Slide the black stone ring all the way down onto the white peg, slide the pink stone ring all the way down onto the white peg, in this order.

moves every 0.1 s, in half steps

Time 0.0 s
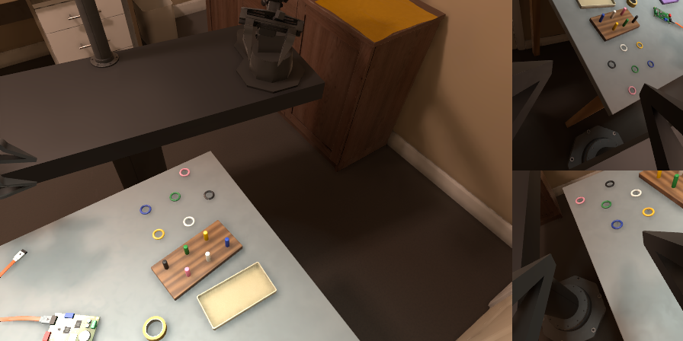C551 R395646364581550531539495408066 L508625433484556419402481506066

R503490497498500496500 L500492497497500500500
L495498488504502498500
L488508471514508496500
R501490498 L475520449525514495500
L466532430533520492500
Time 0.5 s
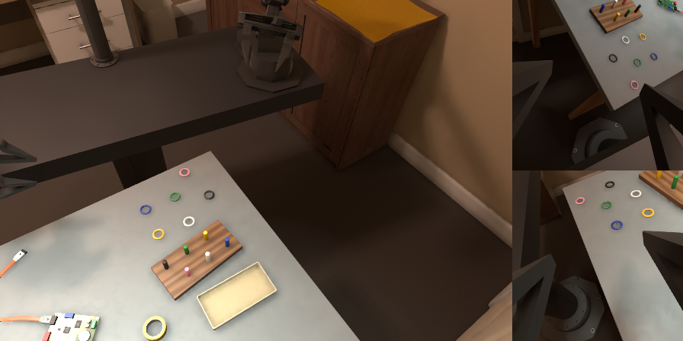C551 R395646364581549531539495408066 L506628429482563425402482509066

L455544415539524489500
L450552403539526486500
L446560394537528482500
L439566388534530479500
L436568385530530478500
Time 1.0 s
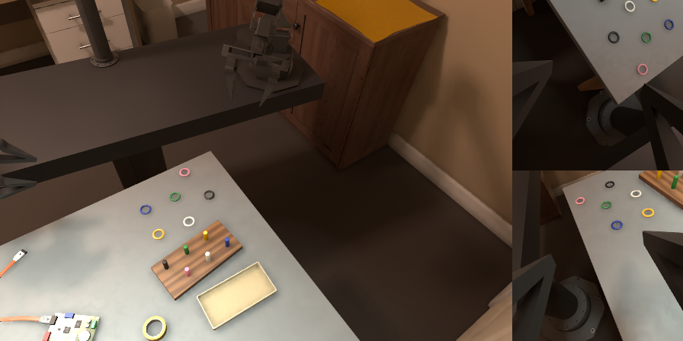C551 R395646364581549531539495408066 L498638413478581445403487520066

L433570383526530480500
L433570383520530480500
L433570383516528482500
L434568387512526484500
L436564391508522485500
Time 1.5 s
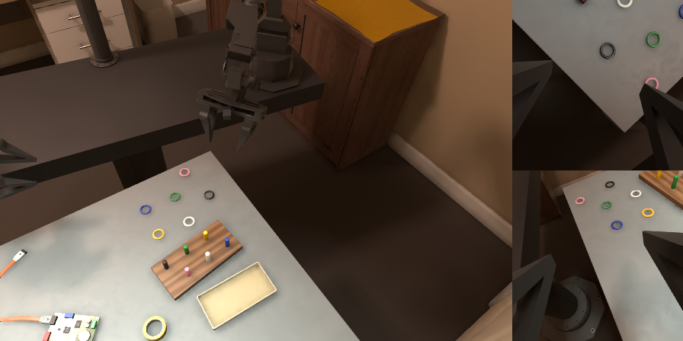C551 R395646364581549531539495408066 L485655390481591464407496538066

L444554403504518490500
L455540421501512493500
L469522444
L481506464
L489494479497502500500
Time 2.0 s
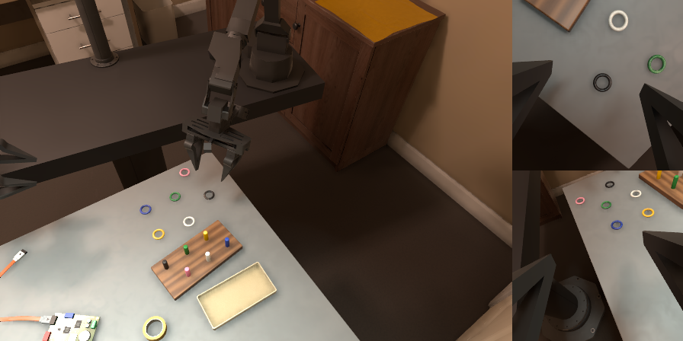C551 R395646364581549531539495408066 L478663378483593467410499544066

hold
L495488490497502500478
L495502496
L493526508499500502500
L491554516497500503500
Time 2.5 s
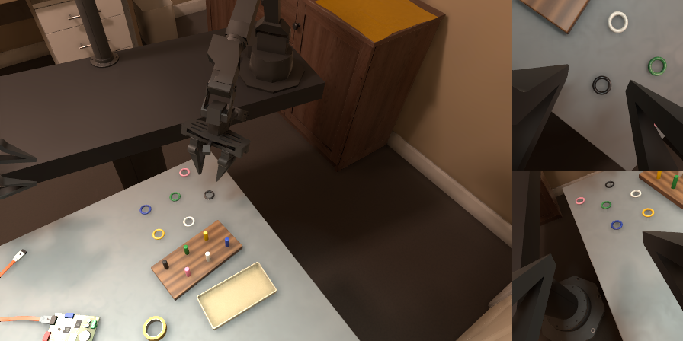C551 R395646364581549531539495408066 L478665378483593467410499544044

L488582526499500504500
L488586526496500505500
L487578521
L491560513
L492544506
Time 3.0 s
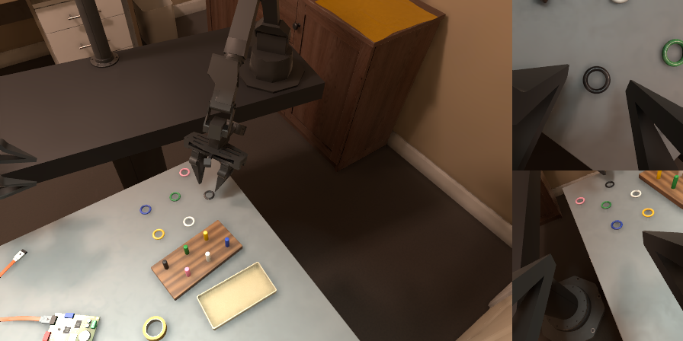C551 R395646364581549531539495408066 L476680382481592466410498543044

L495528503
hold
hold
hold
L496500499
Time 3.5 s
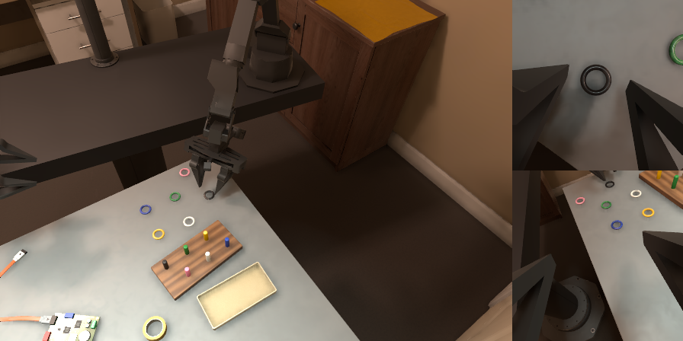C551 R395646364581549531539495408066 L476683383481592466410498543044

L497508500
L497518500
L498526499
L497528497
L497526497
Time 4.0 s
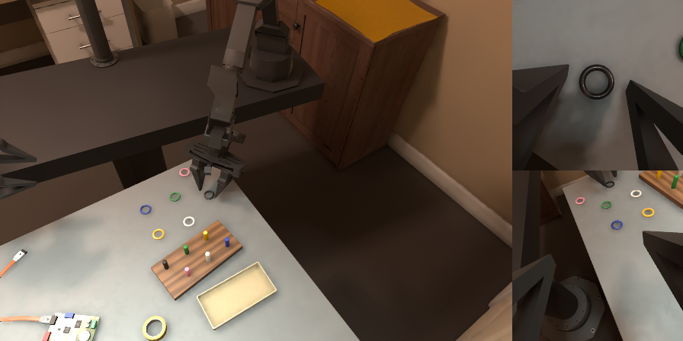C551 R395646364581549531539495408066 L476688383481592466410498544044

L497522497
hold
hold
hold
L498502499497502500493
hold
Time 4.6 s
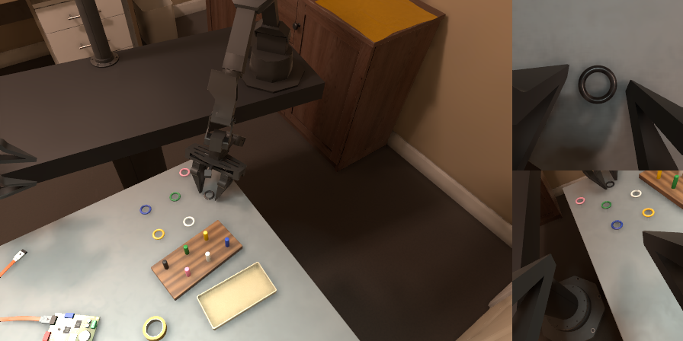C551 R395646364581549531539495408066 L476690382481592466410498543038

L497502500499502502493
hold
L492502503500502500493
hold
L492502503500502500493
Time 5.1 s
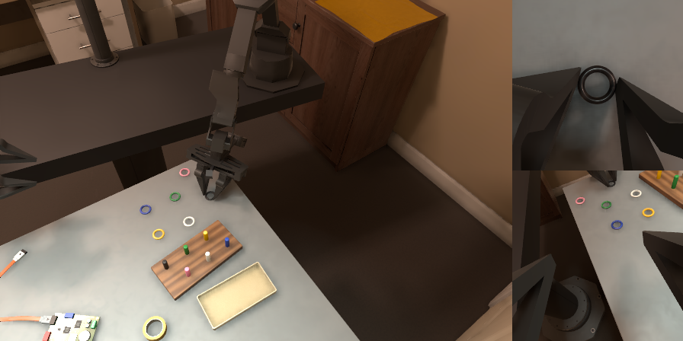C551 R395646364581549531539495408066 L477690382481592465410498544027

hold
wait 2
L487478491496500502500
L482456481492502503500
L480434477489502504500
L483410474
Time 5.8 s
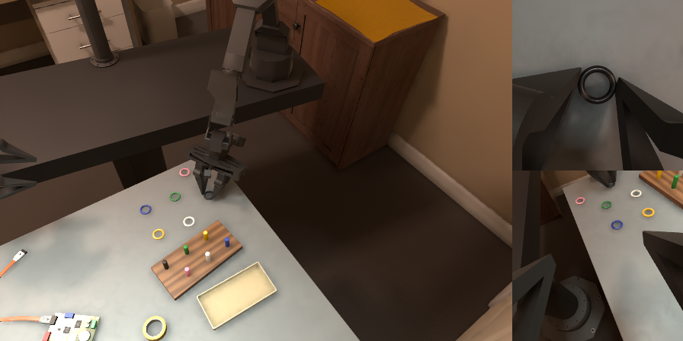C551 R395646364581549531539495408066 L475689382481592466410498544027

L489380477
L494360473489500504500
L504372453492496503500
L515398425496494502500
L520424395497494500500
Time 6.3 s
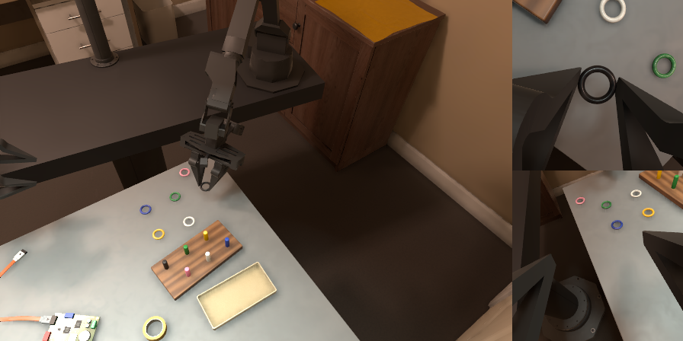C551 R395646364581549531539495408066 L475674377481592465410498544027

L520446374
L518472364498496499500
L516482360497496500500
L515488362
L515492367497498500500
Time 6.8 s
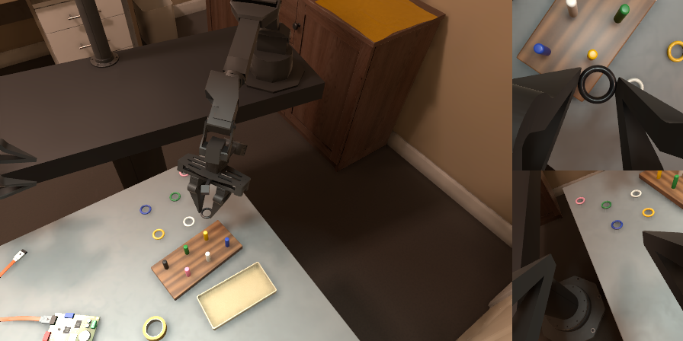C551 R395646364581549531539495408066 L478669356482592465409498541027

L514498387
L511502409
L506506436
L501504456494500500500
L500498473
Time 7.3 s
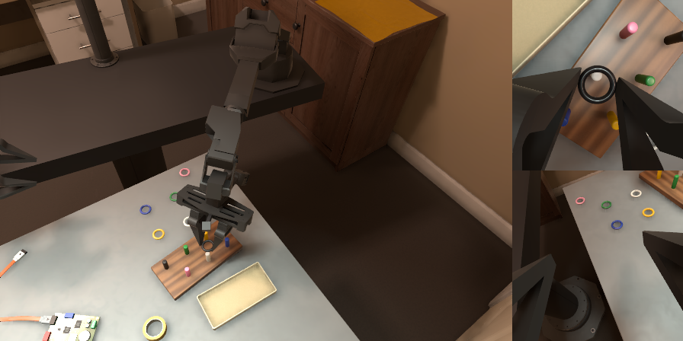C551 R395646364581549531539495408066 L480673338482592465409498540027

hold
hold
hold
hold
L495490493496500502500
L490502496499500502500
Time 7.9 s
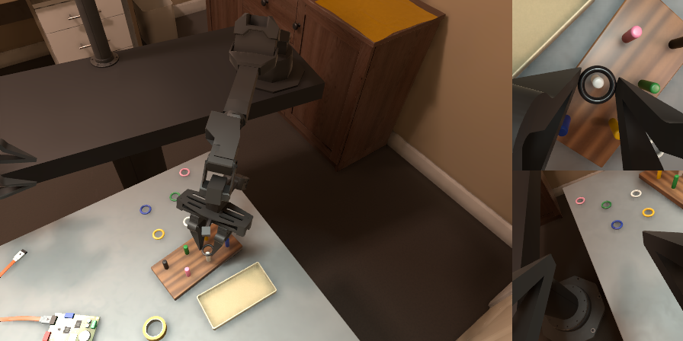C551 R395646364581549531539495408066 L480675337482592465409498540027

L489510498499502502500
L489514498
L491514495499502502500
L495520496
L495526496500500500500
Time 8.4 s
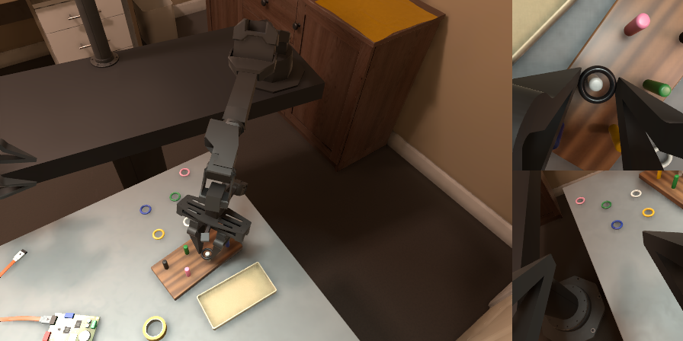C551 R395646364581549531539495408066 L479681338482593467409497541027

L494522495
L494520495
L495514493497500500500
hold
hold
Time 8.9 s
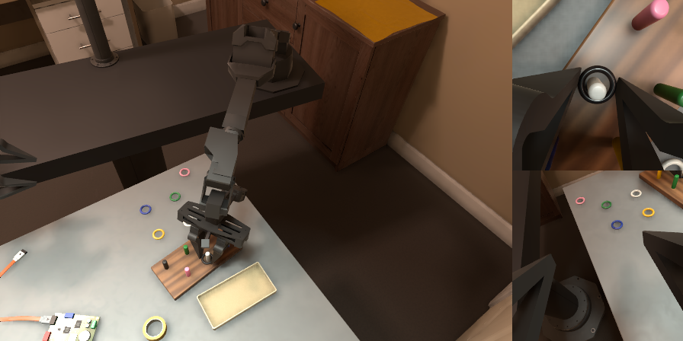C551 R395646364581549531539495408066 L479686337482593468409497541027

L497492495
hold
L497492495497500500510
L497492495497500500507
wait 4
L496458489493500502500
L496428486489498504500
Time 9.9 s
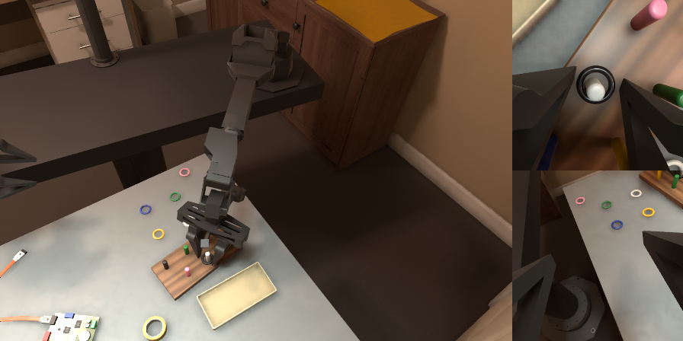C551 R395646364581549531539495408066 L479686337483593468409497541034

L496404483486498504500
L496382483
L496360486
L495350493
L487354515
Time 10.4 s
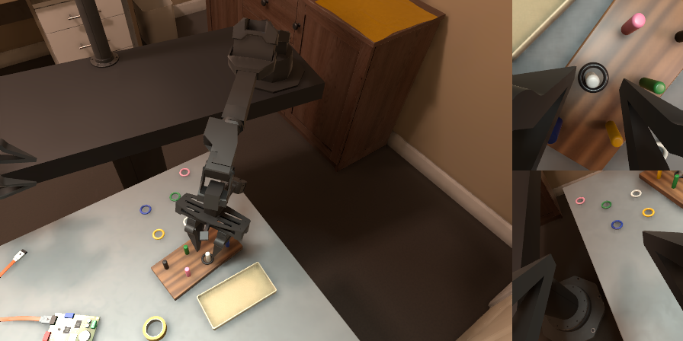C551 R395646364581549531539495408066 L479677338483593468408497540034

L476368546486502504510
L461396581489506504500
L452420604489510504500
L447436618489512504500
L446446625488514505500
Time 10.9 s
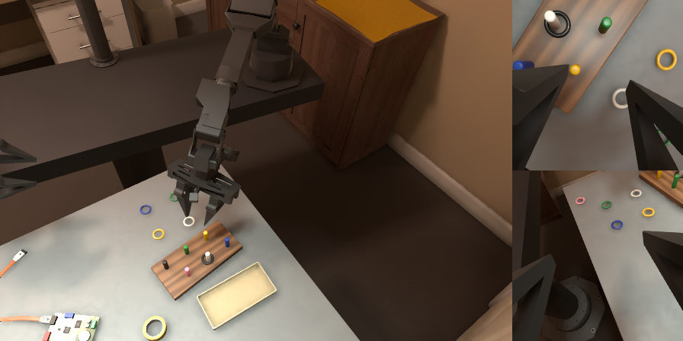C551 R395646364581549531539495408066 L473670353481593468410497543044

L449452628488514505500
L449454628488516505500
L452456628488516505500
L452458628488514505500
L452464628488514505500
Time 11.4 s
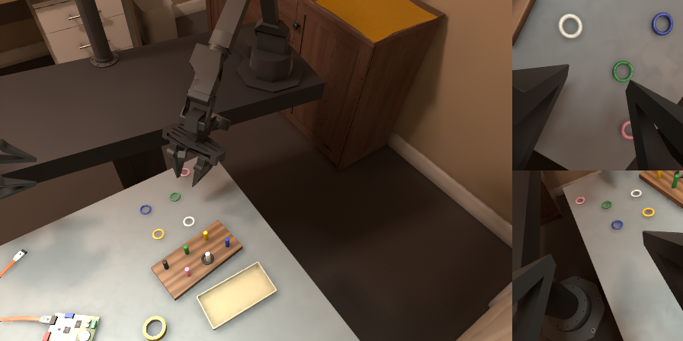C551 R395646364581549531539495408066 L464670381477592468415497553044

L453474626489512504500
L460512609493510502500
L469548587499508502500
L479560554499506502500
L488554526499504502500
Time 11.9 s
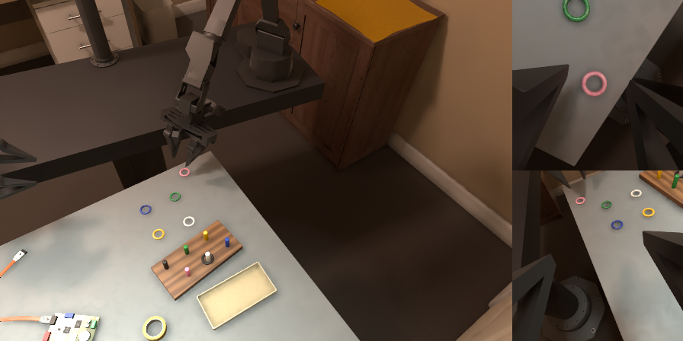C551 R395646364581549531539495408066 L457676399475592469418497557044

L494548510
L496538502
L497522500
hold
hold
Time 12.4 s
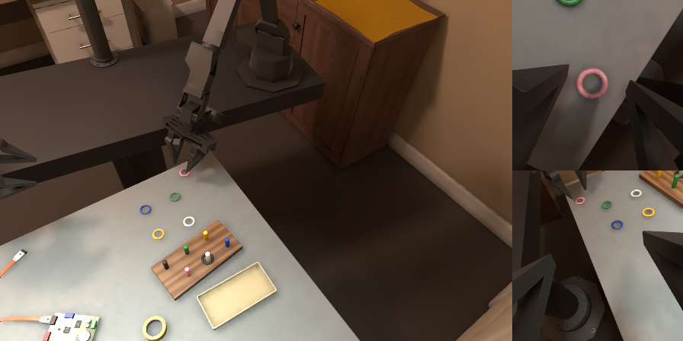C551 R395646364581549531539495408066 L457683400475592469419497558044

hold
L500508500498502499500
L502518501497502497500
L502528501
L500530503
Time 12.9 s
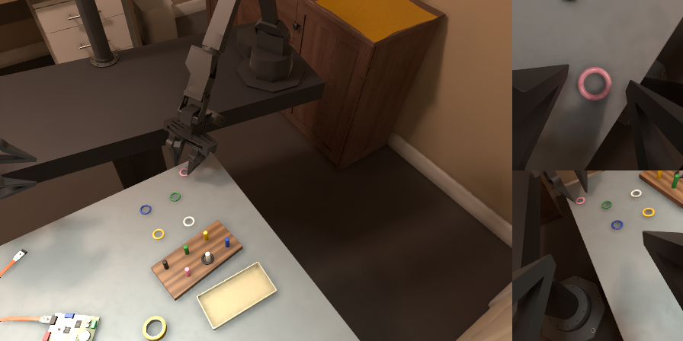C551 R395646364581549531539495408066 L457686400476592469419498559044

L500526503
L499520502
L499512502
hold
L498502499
L498502499499500502493
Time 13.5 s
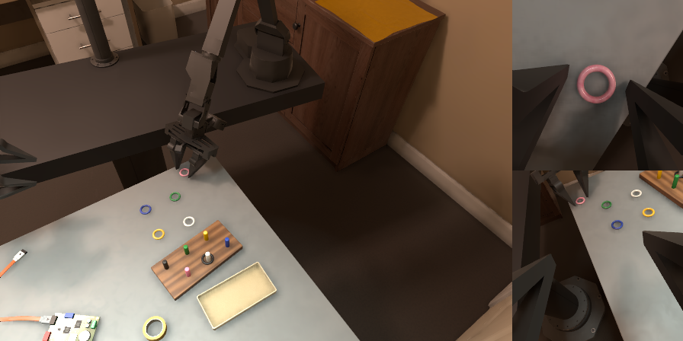C551 R395646364581549531539495408066 L457690400476592469419499559044

hold
L500502500
L503502497500498500493
hold
L507502495500498500492
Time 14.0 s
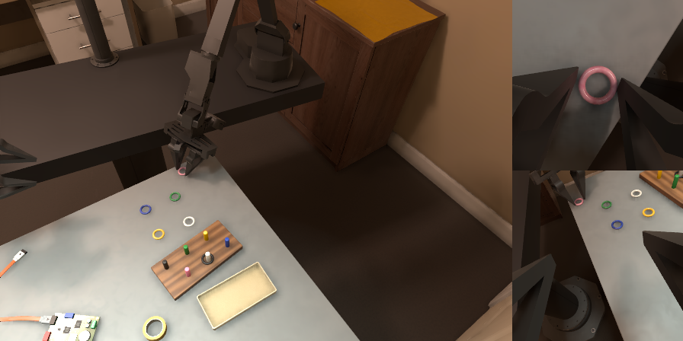C551 R395646364581549531539495408066 L457690401475592469419498559031

hold
hold
hold
L507502495498498499493
L507502495498498499504
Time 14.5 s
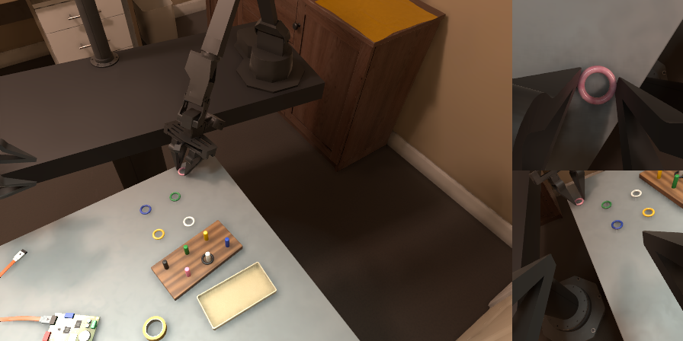C551 R395646364581549531539495408066 L457690401475592469419498559027

hold
hold
L505502497500500500500
hold
hold
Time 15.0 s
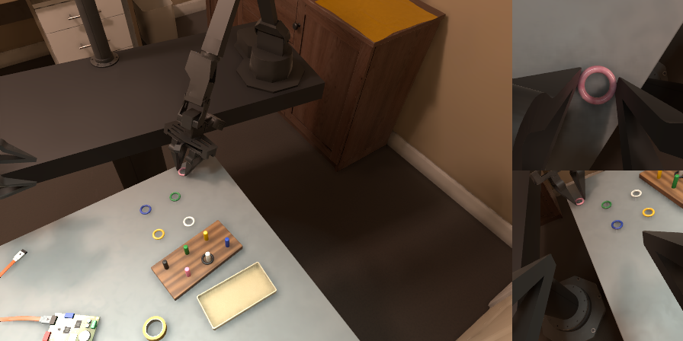C551 R395646364581549531539495408066 L457690401475592469419498559027

L499482486495498503500
L496460478490498505500
L494438476
L491414476489498506500
L490380478
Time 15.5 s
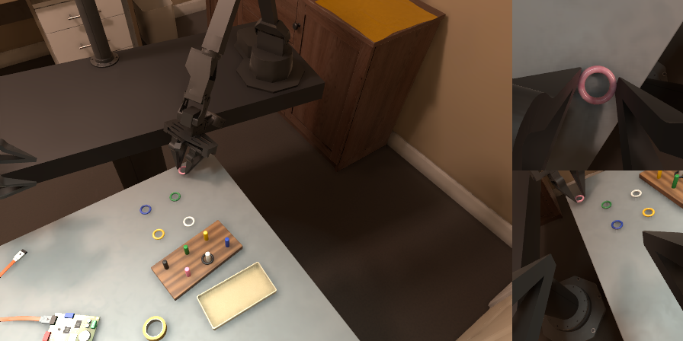C551 R395646364581549531539495408066 L457686400476592468419498558027

L493362475489498506500
L505372454495496503500
L521398428497494500500
L536426398497490500500
L544446377496490502500
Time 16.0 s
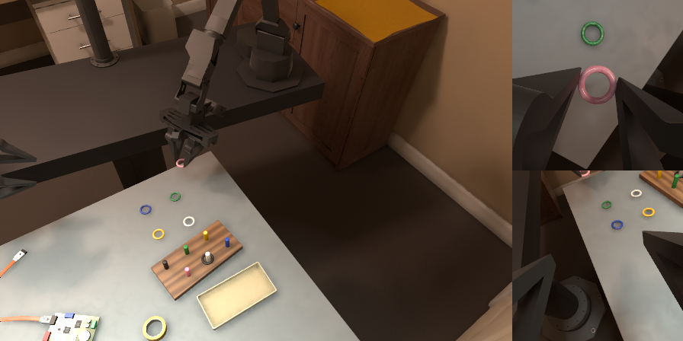C551 R395646364581549531539495408066 L460670390477592467417499555027

L548472366496488502500
L549486362497488503500
L549490362497486503500
L550488361499488502500
L552486359499488502500
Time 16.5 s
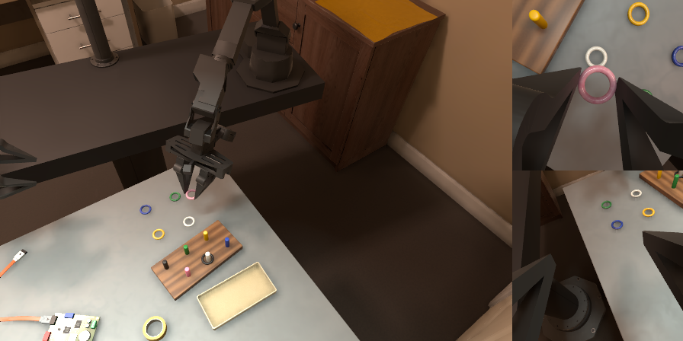C551 R395646364581549531539495408066 L470669366479592466413498549027

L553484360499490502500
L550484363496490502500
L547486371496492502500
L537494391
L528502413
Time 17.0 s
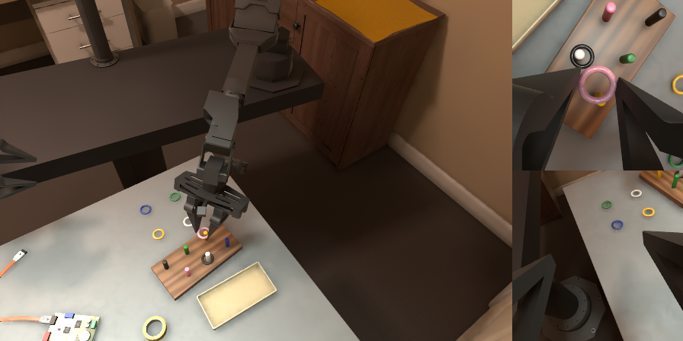C551 R395646364581549531539495408066 L479670342481592465410498544027

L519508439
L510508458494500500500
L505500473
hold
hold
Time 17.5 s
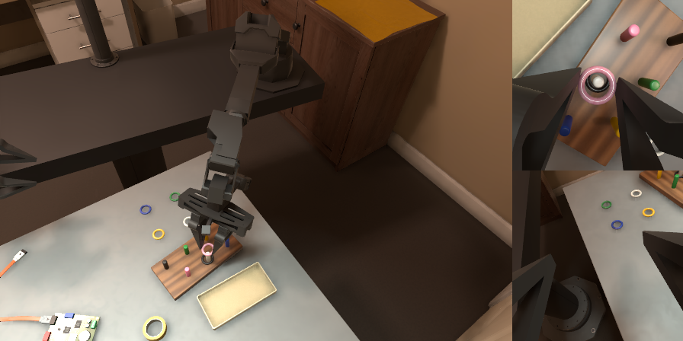C551 R395646364581549531539495408066 L480674337481592465410498544027

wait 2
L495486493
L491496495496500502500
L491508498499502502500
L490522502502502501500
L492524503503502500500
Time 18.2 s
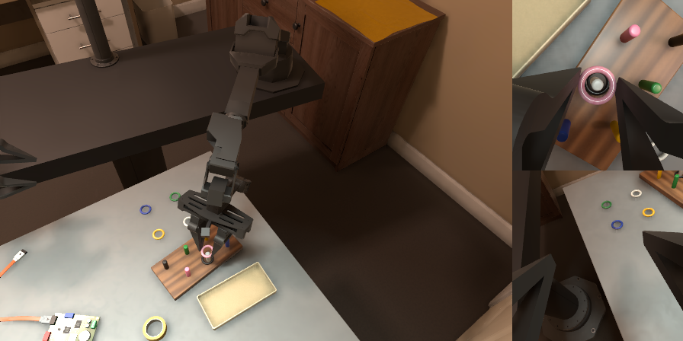C551 R395646364581549531539495408066 L480677337481592465410498544027

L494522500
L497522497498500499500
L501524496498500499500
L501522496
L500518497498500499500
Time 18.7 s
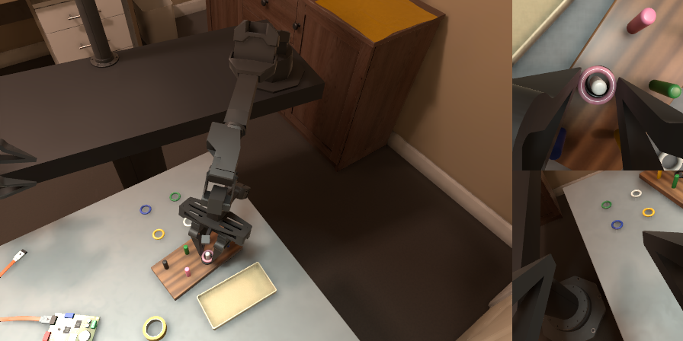C551 R395646364581549531539495408066 L480683337481593467410498544027

L500508497498500499500
hold
hold
hold
L498464490493500502500
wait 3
L498464490493500502510
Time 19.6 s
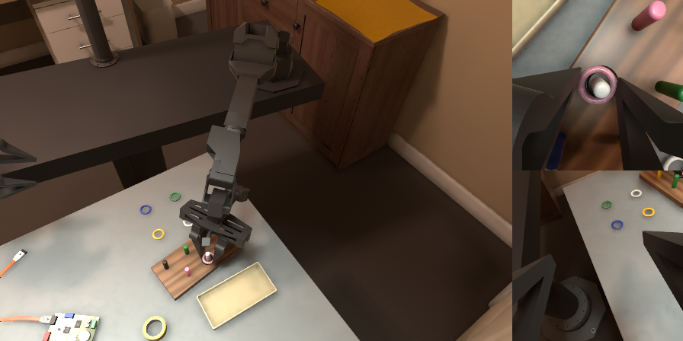C551 R395646364581549531539495408066 L480685337482593467410498544027

L498464490493500502507
hold
hold
L496458489494500500500
L493440486492500501500
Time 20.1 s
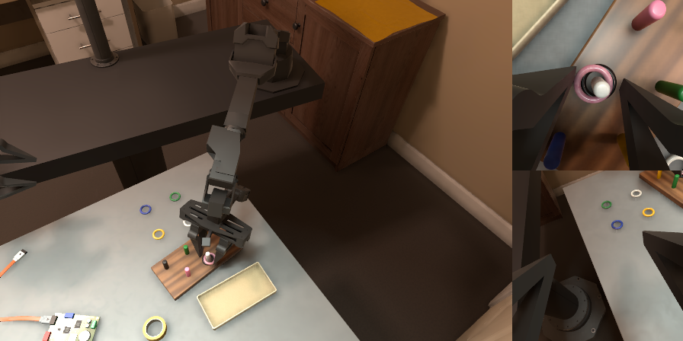C551 R395646364581549531539495408066 L480685337482593467410498544034

L492420482487500502500
L492402482
L493382483485500502500
L496358483
L504344493485498502532
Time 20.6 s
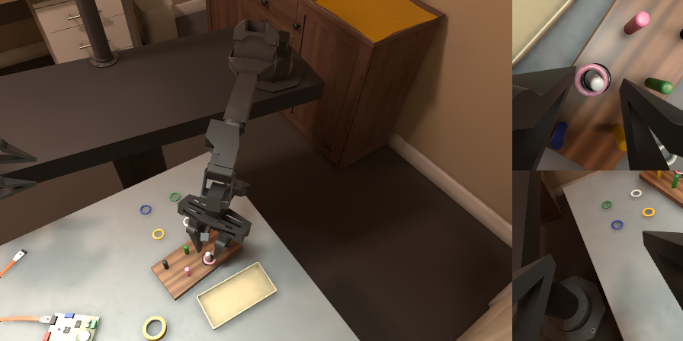C551 R395646364581549531539495408066 L480680337482593468410498544034

L515342516
L530346542
L541356565489500504500
L542368571
L535386563
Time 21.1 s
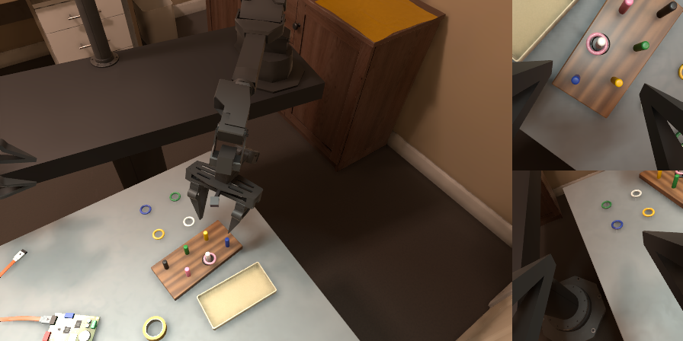C551 R395646364581549531539495408066 L485662348482593467410498544066

L526406546
L516424527
hold
hold
hold
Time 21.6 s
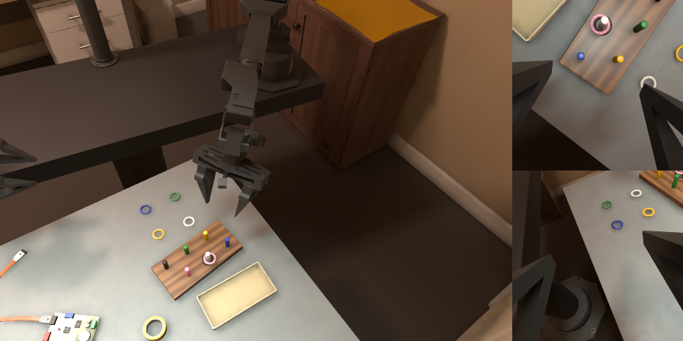C551 R395646364581549531539495408066 L488658353482593467410498544066

hold
hold
hold
hold
hold
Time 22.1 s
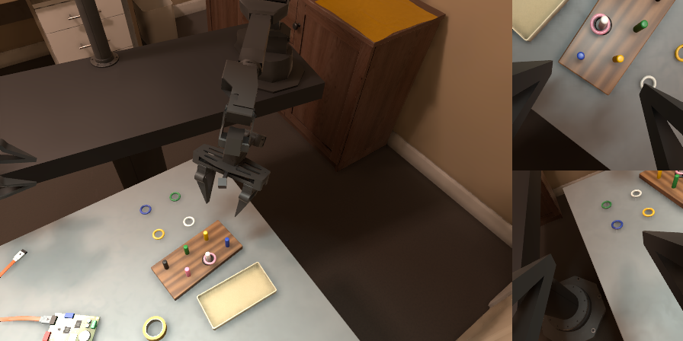C551 R395646364581549531539495408066 L488658353482593467410498544066

hold
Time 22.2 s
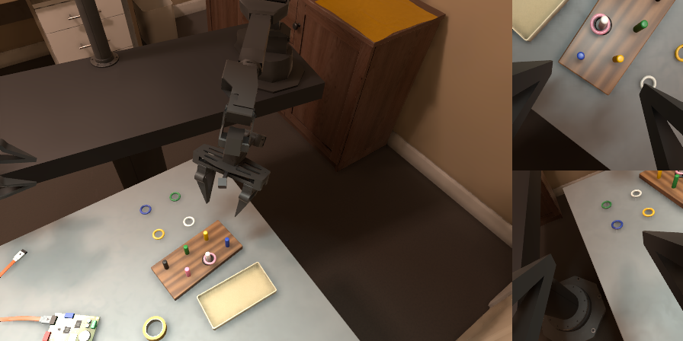C551 R395646364581549531539495408066 L488658353482593467410498544066

hold
hold
hold
hold
hold
hold
L501446496489500501500
done
